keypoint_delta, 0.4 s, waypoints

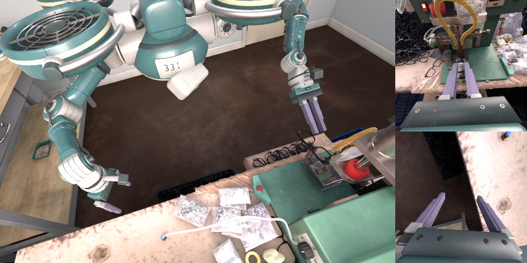R -321 604 179, 4 100 -1, -13 -1 -99, 80. L 325 499 337, 25 51 -83, -96 0 -28, 15. Camera 657, -9 81 58, 99 11 0

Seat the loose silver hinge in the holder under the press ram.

R500500500 L499495501498505504498505503
